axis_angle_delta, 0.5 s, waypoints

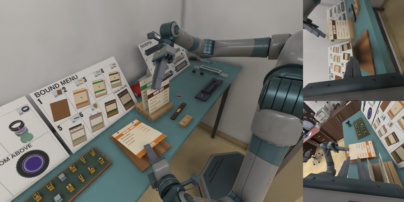R 495 308 1069, -22 69 -69, 80 -27 -53, 28. L 395 490 916, 86 -45 -24, -25 3 -97, 0. Base. Camera 124 747 1454, 53 -57 -63, -77 -64 -5

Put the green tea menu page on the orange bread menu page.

right position: 0.0 0.0 0.0
left position: 0.0 0.0 0.0; rotation: -0.58 0.81 -0.04 0.1; gripper: 8.1
